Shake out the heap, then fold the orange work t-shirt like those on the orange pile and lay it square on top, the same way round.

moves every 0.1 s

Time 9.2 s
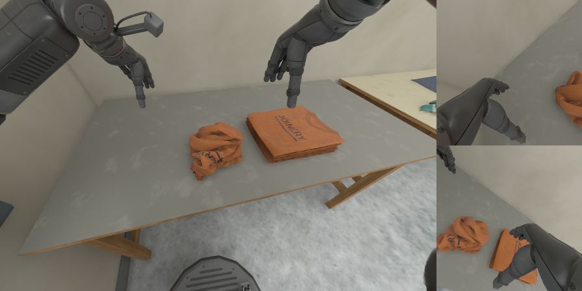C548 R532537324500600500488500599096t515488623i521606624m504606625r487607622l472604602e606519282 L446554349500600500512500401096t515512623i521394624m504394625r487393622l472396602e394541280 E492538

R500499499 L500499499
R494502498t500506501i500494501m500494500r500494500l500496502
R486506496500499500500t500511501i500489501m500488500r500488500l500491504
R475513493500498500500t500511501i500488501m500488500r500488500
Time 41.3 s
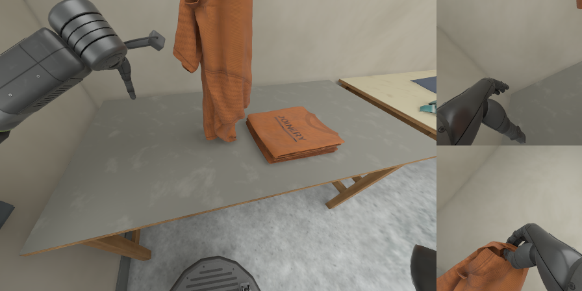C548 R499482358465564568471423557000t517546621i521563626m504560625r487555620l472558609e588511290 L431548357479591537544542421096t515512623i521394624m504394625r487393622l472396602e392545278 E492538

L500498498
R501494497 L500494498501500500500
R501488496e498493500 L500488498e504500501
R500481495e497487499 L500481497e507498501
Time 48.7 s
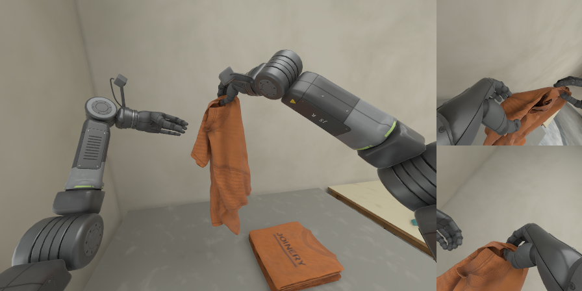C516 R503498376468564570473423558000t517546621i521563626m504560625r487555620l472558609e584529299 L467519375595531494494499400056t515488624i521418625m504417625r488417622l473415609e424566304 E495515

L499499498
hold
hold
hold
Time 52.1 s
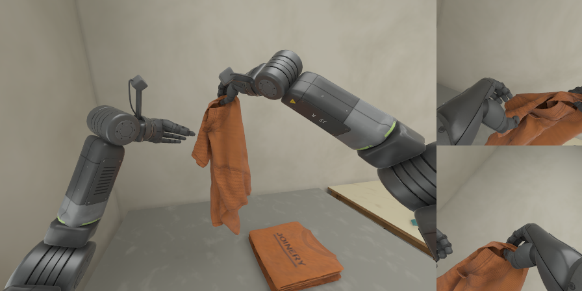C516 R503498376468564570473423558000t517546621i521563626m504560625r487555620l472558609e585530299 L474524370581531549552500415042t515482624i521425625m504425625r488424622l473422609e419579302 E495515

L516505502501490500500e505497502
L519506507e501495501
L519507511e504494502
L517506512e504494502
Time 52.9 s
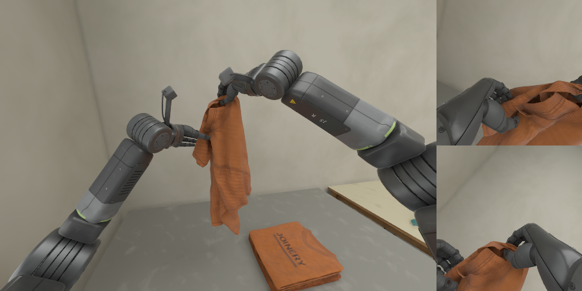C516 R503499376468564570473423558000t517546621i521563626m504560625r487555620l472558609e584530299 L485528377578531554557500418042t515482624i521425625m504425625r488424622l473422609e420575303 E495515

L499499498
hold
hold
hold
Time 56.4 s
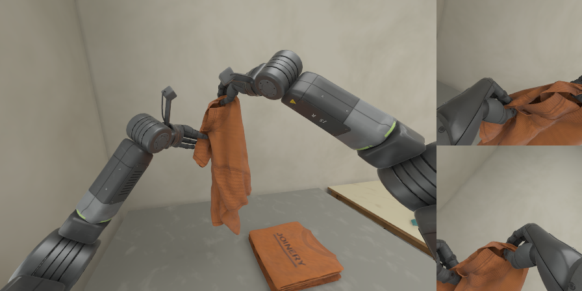C516 R503498376468564570473423558000t517546621i521563626m504560625r487555620l472558609e584530299 L485528377578531554557500418000t515464625i521449626m504449626r488453622l472451609e420576303 E495515

hold
Lt504466484
hold
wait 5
R499498498499500500500 L496494498500501502500
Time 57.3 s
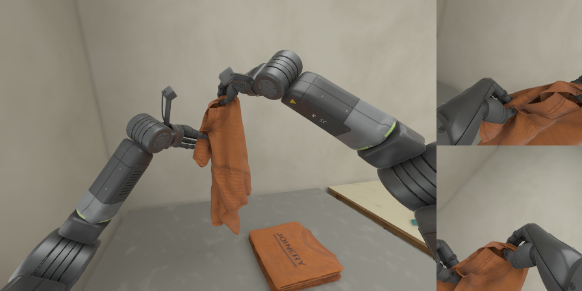C516 R503498376468564570473423558000t517546621i521563626m504560625r487555620l472558609e584530299 L485528377578531554557500418000t515463625i521449626m504449626r488453622l473451609e420576303 E495515

R499498498498501499500 L492490497500502505500
R499498498497501498500 L488484497500504509500
R499499497496501498500 L486481496500505511500
R499500497495501498500 L486478496500505512500
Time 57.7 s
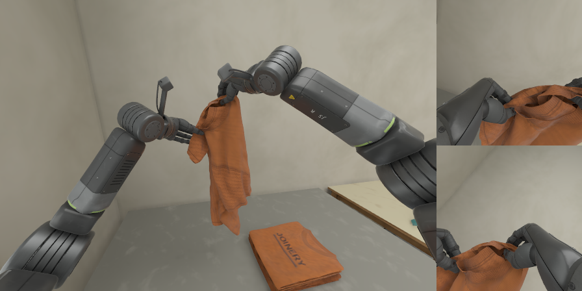C516 R503499376470568567473426562000t517546621i521563626m504560625r487555620l472558609e583528299 L481523376577539550552506415000t515463625i521449626m504449626r488453622l473451609e418569303 E495515

R499501498495501498500 L487478496500505513500
R500502498496501498500 L489479497500505513500
R500502498496502498500 L490479497500505513500
R500502498494502497500 L491479497501505513500
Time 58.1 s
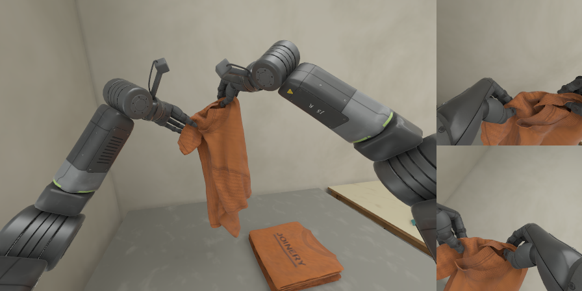C516 R503500376473573563472431567000t517546622i521563625m504560625r487555620l472558609e581526299 L476515375572553545544515412000t515463625i521449626m504449626r488453622l473451609e417558302 E495515

R499502498492503496500 L491479497502505513500
R497504498490503496500 L492479497503504513500
R496505498489503496500 L493478497503503513500
R495507498489503496500 L494478497503503513500
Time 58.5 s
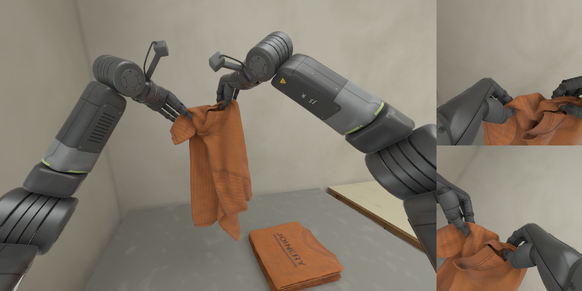C516 R502502375479582554472442577000t517546622i521563625m504559625r487555620l472558609e576523298 L472508375564564543535525410000t515463625i521449626m504449626r488453622l473451609e417548300 E495515

R495508497489504496500 L494478497503504513500
R494509497489504496500 L496479497503504512500
R494509498490504496500 L496480498503503512500
R495508498492503496500 L497483498503503510500
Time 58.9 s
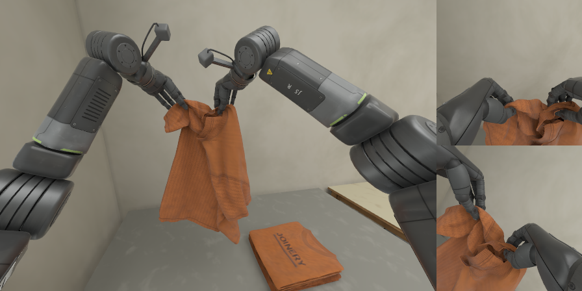C516 R500507375486590541473456586000t517546622i521563625m504559625r487555620l472558609e568520299 L470500374554573542525534409000t515463625i521448626m504449626r488453622l473451609e420539298 E495515

R496506498493502497500 L498487498502502508500
R498503498 L500492498
hold
hold
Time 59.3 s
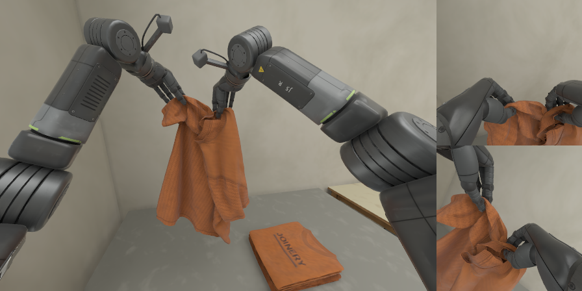C516 R499509374489593536474463589000t517546622i521563625m504559625r487555620l472558609e564519299 L470497374549576542521537409000t515462625i521448626m504449626r488453622l473451609e422535297 E495515

hold
hold
hold
hold
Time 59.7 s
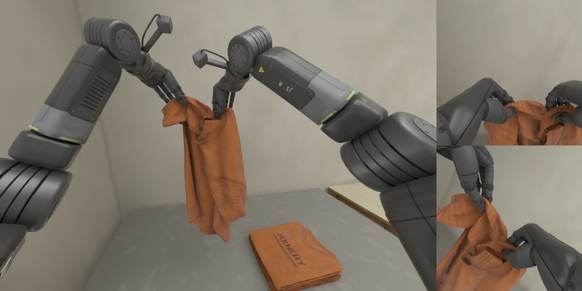C516 R499509374489593536474463589000t517546622i521563625m504559625r487555620l472558609e564519299 L470497374549576543521537410000t515462625i521448626m504449626r488453622l473451609e422535297 E495515

hold
Rt501515493i500487496m500496498r500503501l500503501
Rt499493501i500502500m500508500r500514502l498513502
Rt498470503i500517500m500519500r500526502l500521501
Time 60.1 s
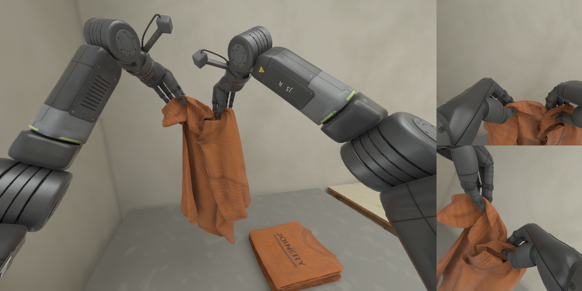C516 R499509374489593536474462589002t517545622i521563625m504561625r487559621l472562610e564519299 L470497374549576543521537410000t515462625i521448626m504449626r488453622l473451609e422535297 E495515

Rt499467503i500519500m500523500r500522501l500520500
Rt499468501i500520500l500513499
Rt499484500i500509500r500508499l501510498
Rt499494500
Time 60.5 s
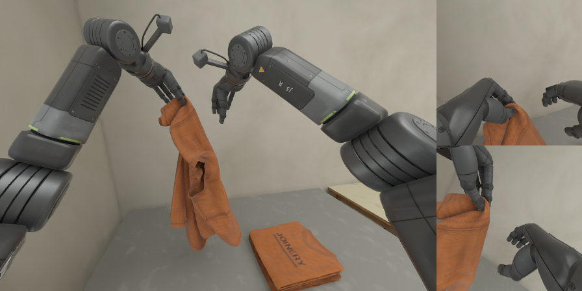C516 R499509374489593536474463589059t515510624i521584626m504584625r487581622l472583610e564519299 L469497374549576543521537410000t515462625i521448626m504449626r488453622l473451609e422535297 E495515

Rt500499500
Rt500501500
hold
hold
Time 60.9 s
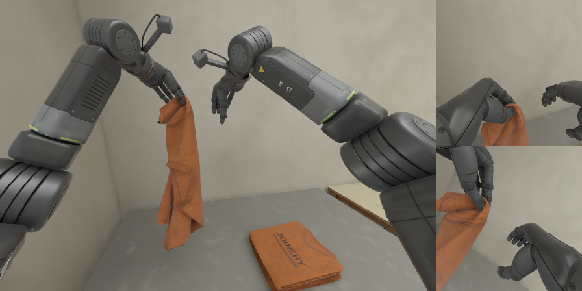C516 R499509374489593536474463589060t515509625i521584626m504584625r487585622l473587609e564519299 L469497374549576543521537410000t515462625i521448626m504449626r488453622l473451609e422535297 E495515

hold
hold
hold
R507497499498500502500 L499497498501501502500
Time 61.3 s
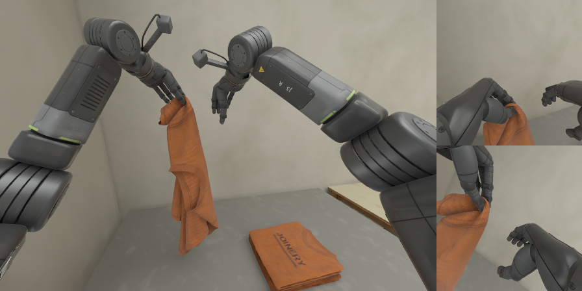C516 R499509374489593536474463589060t515509625i521584626m504584625r487585622l473587609e564519299 L469497374549576543521537410000t515462625i521448626m504449626r488453622l473451609e422535297 E495515

R515495499495500504500 L497496498502501504500
R526493499492501506500 L495494497502501506500
R533493499490501508500 L494492497503501508500
R537495498490501511500 L494491497503501508500
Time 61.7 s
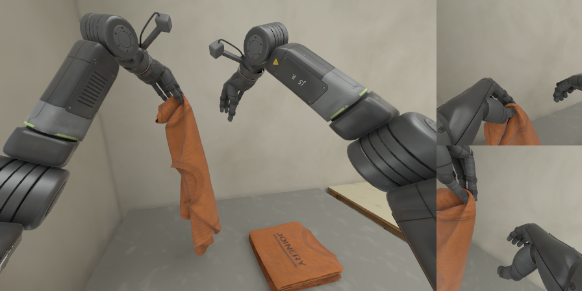C516 R508507374482595527477470592060t515509625i521584626m504584625r487585622l473587609e568519298 L467495374544578544516541410000t515462625i521448626m504449626r488453622l473451609e422533296 E495515

R539500498491501513500 L494492497503501507500
R537506498492502514500 L495493497503501506500
R536511498493502515500 L495493498503500506500
R532517497494502515500 L496493498502500505500
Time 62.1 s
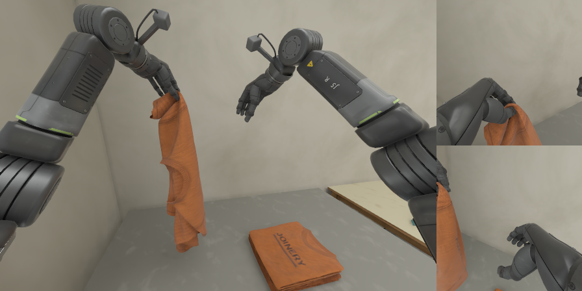C516 R522509373464592516484477596060t515509625i521584626m504584625r487585622l473587609e580525298 L465493374537580547511546412000t515462625i521448626m504449626r488453622l473451609e421531295 E495515

R530520496495501515500 L496493498502500505500
R527523496495501513500 L497494497502500504500
R524524497495501512500 L496495497502500504500
R518522497496501510500 L497496497
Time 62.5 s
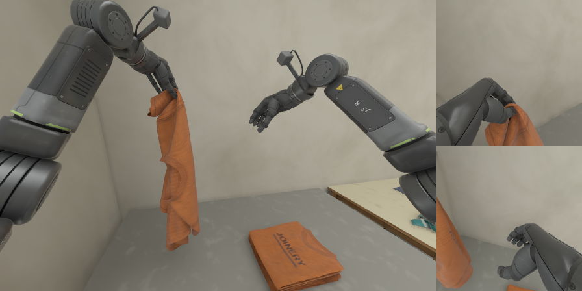C516 R533518372447584511490481598060t515509625i521584626m504584625r487585622l473587609e595537296 L463491374532581549508549413000t515462625i521448626m504449626r488453622l473451609e421529294 E495515

R511516497498501507500 L497497498501500502500
R505508498499500504500
hold
hold
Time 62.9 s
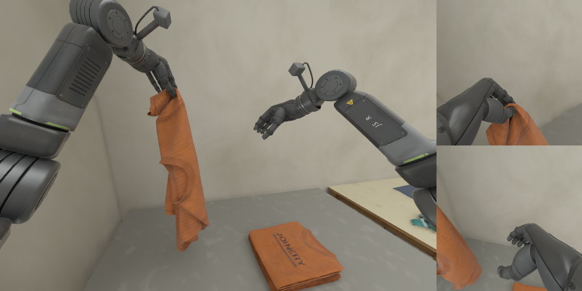C516 R536523372441580510492482598060t515509625i521584626m504584625r487585622l473587609e600542295 L462490374530581550507550414000t515462625i521448626m504449626r488453622l473451609e421529294 E495515

hold
hold
R499499498
hold
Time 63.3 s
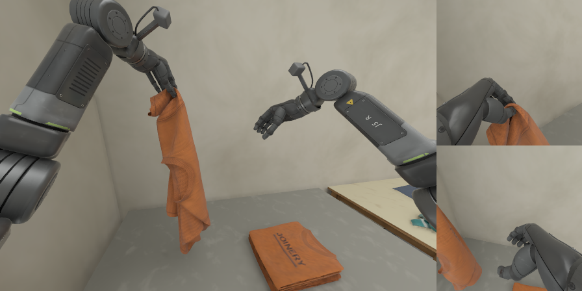C516 R536523372441580510492482598060t515509625i521584626m504584625r487585622l473587609e600542295 L463491374530581550507550414000t515462625i521448626m504449626r488453622l473451609e421529294 E495515

hold
hold
hold
hold
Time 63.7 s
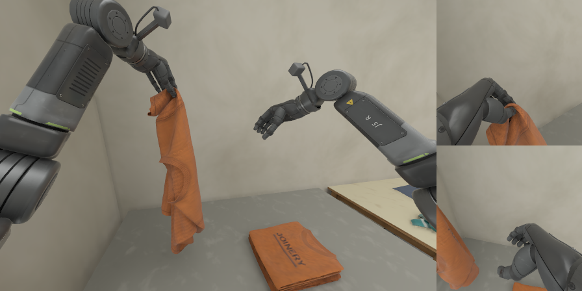C516 R536523372441580510492482598060t515509625i521584626m504584625r487585622l473587609e600542295 L463491374530581550507550414000t515462625i521448626m504449626r488453622l473451609e421529294 E495515

hold
hold
hold
hold
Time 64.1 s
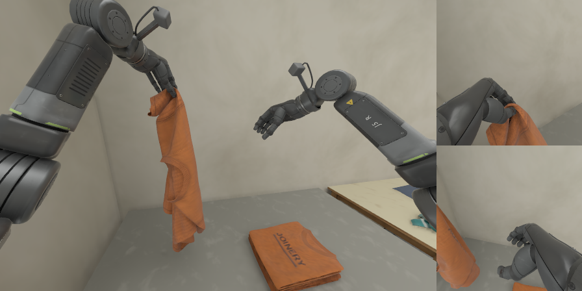C516 R536523372441580510492482598060t515509625i521584626m504584625r487585622l473587609e600542295 L463491374530581550507550414000t515462625i521448626m504449626r488453622l473451609e421529294 E495515

hold
hold
hold
hold
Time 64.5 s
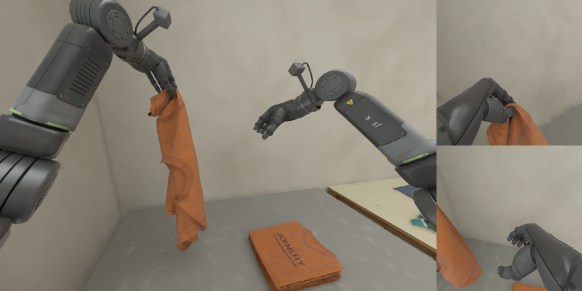C516 R536523372441580510492482598060t515509625i521584626m504584625r487585622l473587609e600542295 L463491374530581550507550414000t515462625i521448626m504449626r488453622l473451609e421529294 E495515

hold
hold
hold
hold
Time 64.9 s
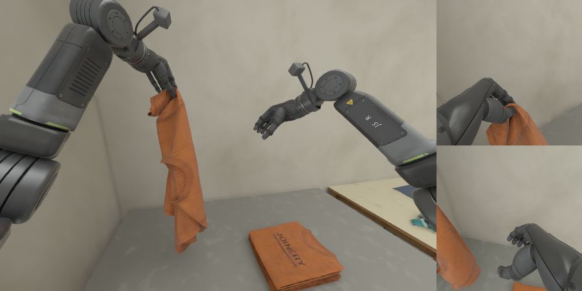C516 R536523372441580510492482598060t515509625i521584626m504584625r487585622l473587609e600542295 L463491374530581550507550414000t515462625i521448626m504449626r488453622l473451609e421529294 E495515

hold
hold
hold
hold
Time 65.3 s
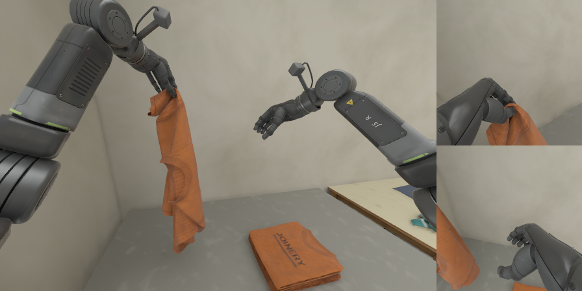C516 R536523372441580510492482598060t515509625i521584626m504584625r487585622l473587609e600542295 L463491374530581550507550414000t515462625i521448626m504449626r488453622l473451609e421529294 E495515

hold
hold
hold
hold
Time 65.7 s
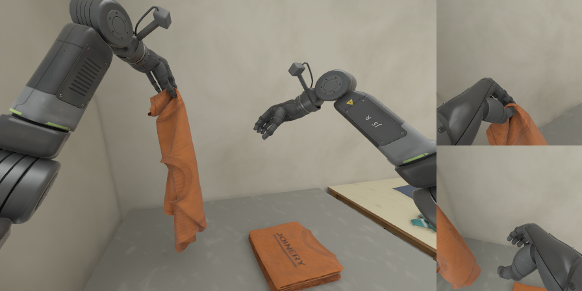C516 R536523372441580510492482598060t515509625i521584626m504584625r487585622l473587609e600542295 L463491374530581550507550414000t515462625i521448626m504449626r488453622l473451609e421529294 E495515

hold
hold
hold
hold
R499509498499500502500t500497500i500503500m500504500r500503500l500503500
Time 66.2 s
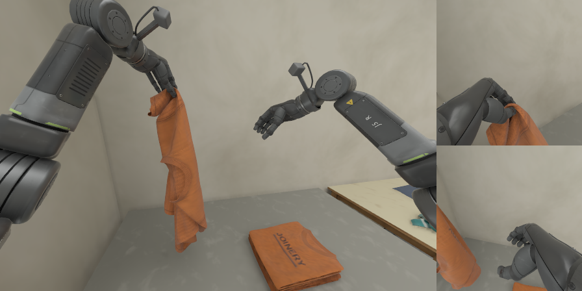C516 R536523372441580510492482598060t515509625i521584626m504584625r487585622l473587609e600542295 L463491374530581550507550414000t515462625i521448626m504449626r488453622l473451609e421529294 E495515

R499520498498500505500t500491500i500509500m500509500r500509500l500505499
R499535499498500508500t500490500i500509500m500510500r500509500l500506499
R499544499497501510500r500507500
R498550499497501512500l500503499
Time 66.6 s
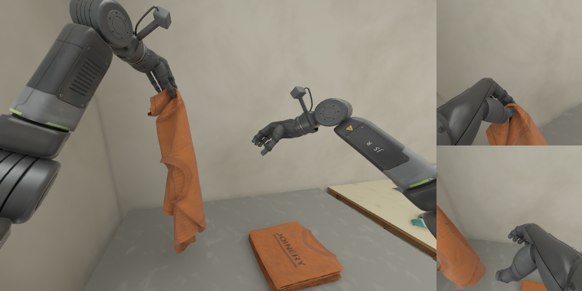C516 R536538372432573507495485599079t515500625i521593626m504594625r487594622l472594608e606552293 L463491374530581550507550414000t515462625i521448626m504449626r488453622l473451609e421529294 E495515

R497550498497500513500l500502499
R495550498497500513500
R493549498496500512500
R492550498496500513500e512527487
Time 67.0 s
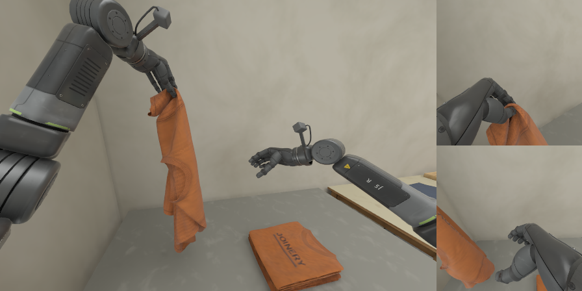C516 R533559372420560504497489599080t515499625i521594626m504594625r487595622l473593608e613566288 L463491374530581550507550414000t515462625i521448626m504449626r488453622l473451609e421529294 E495515

R491549498496500513500
R491550498497500513500
R489550498497501514500
R486548498497502515500
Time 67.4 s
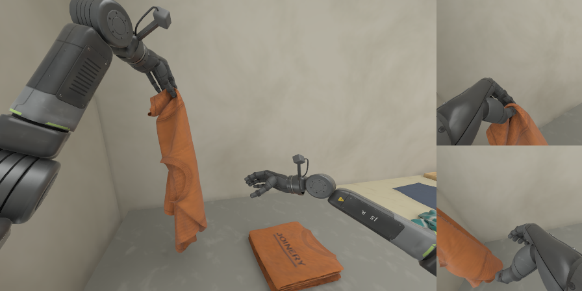C516 R529579371410543503500493600080t515499625i521594626m504595625r487595622l473593608e617577283 L462491374530581550507550414000t515462625i521448626m504449626r488453622l473451609e421529294 E495515

R481547497497502515500
R476545496498502515500
R473543496498502515500
R470542496498502515500
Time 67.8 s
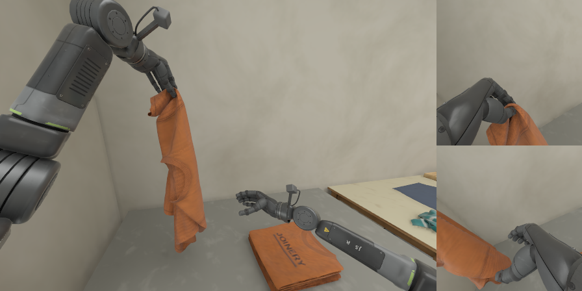C516 R519597371403523504504497600080t515499625i521594626m504595625r487595622l473593608e614590282 L462491374530581550507550414000t515462625i521448626m504449626r488453622l473451609e421529294 E495515

R470540496498502514500
R475531496498502511500
R480523497498501508500
R489510498
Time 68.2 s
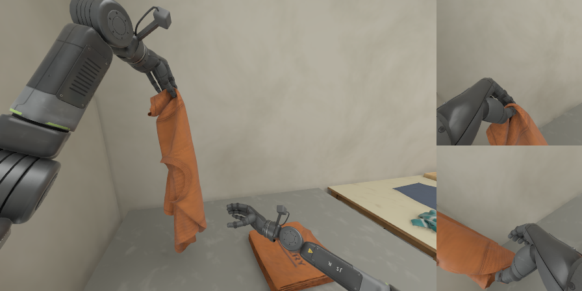C516 R510608370401509506506500600080t515499625i521594626m504595625r487595622l473593608e606606282 L463491374530581550507550414000t515462625i521448626m504449626r488453622l473451609e421529294 E495515

hold
hold
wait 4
R499498499
hold
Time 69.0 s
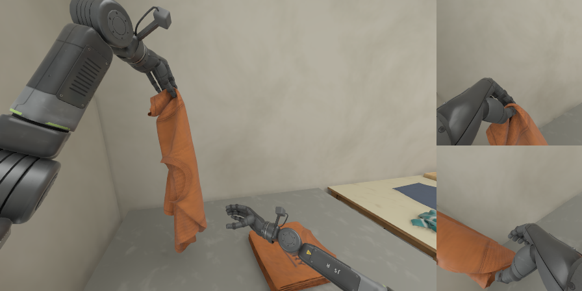C516 R510609370401509506506500600080t515499625i521594626m504595625r487595622l473593608e605608282 L463491374530581550507550414000t515462625i521448626m504449626r488453622l473451609e421529294 E495515

hold
hold
R493498495501503500500t500505500i500496500m500495500r500495500l499494501
R495500491501506501500t500510500i500490500m500489500r500489500l499488501e516455514
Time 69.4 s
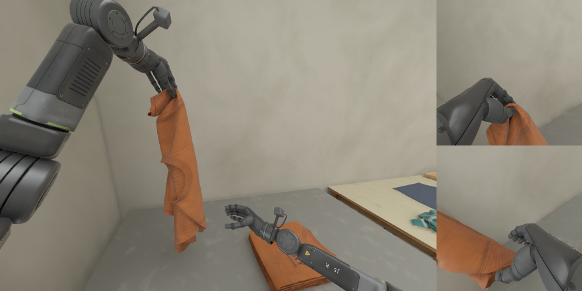C516 R508608369401509508508499600076t515501625i521592626m504592625r487592622l473589609e606605283 L463491374530581550507550414000t515462625i521448626m504449626r488453622l473451609e421529294 E495515

R498500486501509502500t500511500i500490500m500488500r500488500l499488501e516446515
R502504485500512501500t500511500i500490500m500488500r500488500e509456512
R500506483499515500500t500510500i500490500m500489500r500489500l500499499e503469510
R498507482500517500500t500510500i500496500m500495500r500495500l500497500e498485508
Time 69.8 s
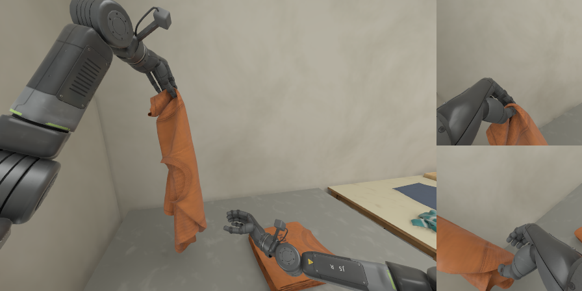C516 R509610364404507526526500597048t515514625i521578626m504577626r487577622l472579609e610586288 L462491374530581550507550414000t515462625i521448626m504449626r488453622l473451609e421529294 E495515

R495506482500518501500t500503500i500495500m500496500r500496500 L499498498
R493506483500518501500t500503500i500497500l500498500
R493506484500518501500t500502499i500496499m500498499
R492505485500518501500t501510498i500493499m500496499
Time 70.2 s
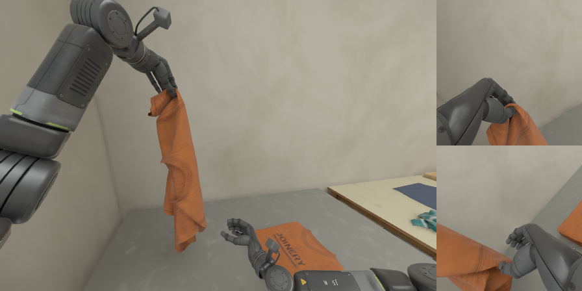C516 R507613359413506550550500587040t515519624i521574625m504575625r487575622l472577609e607588291 L463491374530581550507550414000t515462625i521448626m504449626r488453622l473451609e421529294 E495515

R491504487500518501500t500502500i500498500m500499500
R490504489501518501500t500499500i500501500e470515517
R490504490501518501500e465509521
R489503491501519500500e459508522
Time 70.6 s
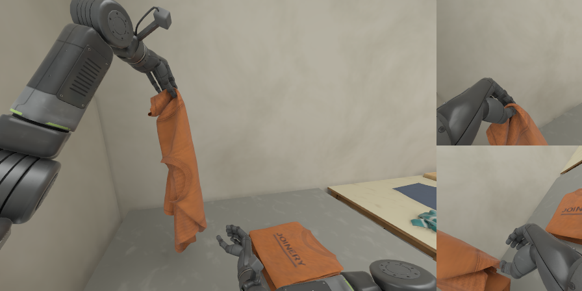C516 R504615355429505570570500572039t515520624i521574625m504574625r487575622l472577609e595594298 L463491374530581550507550414000t515462625i521448626m504449626r488453622l473451609e421529294 E495515

R487503492501519500500e456510520
R485503492501519501500e452510518
R485504492501519501500e452514513
R484503493501519501500
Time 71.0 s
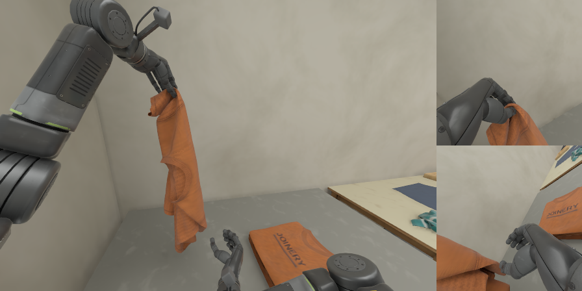C516 R500617353449504586586500551039t515519624i521574625m504574625r487575622l472577609e577599305 L463491374530581550508550414000t515462625i521448626m504449626r488453622l473451609e422528294 E495515

R484503494500518500500
R486502496500514500500e465520497
R491502497500510500500e476520493
R496501498e488514494
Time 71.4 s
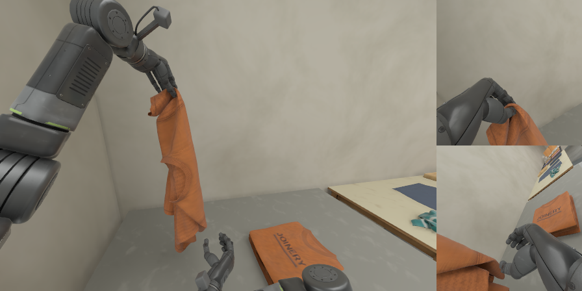C516 R495618352466504594594500534039t515519624i521574625m504574625r487575622l472577609e563607304 L463491374530581550508550414000t515462625i521448626m504449626r488453622l473451609e422528294 E495515

R500499499501502501500
hold
hold
hold
hold
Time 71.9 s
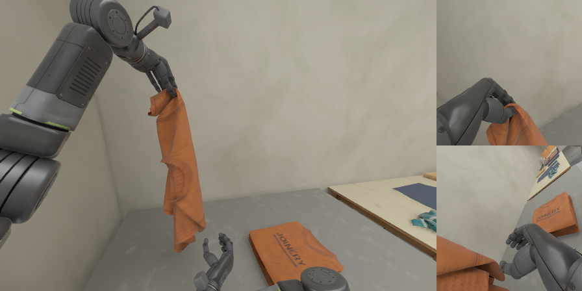C516 R495618352467503594594500533039t515519624i521574625m504574625r487575622l472577609e561608304 L463490374530581550507550414000t515462625i521448626m504449626r488453622l473451609e422528294 E495515

hold
R501499498
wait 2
R501499499
hold
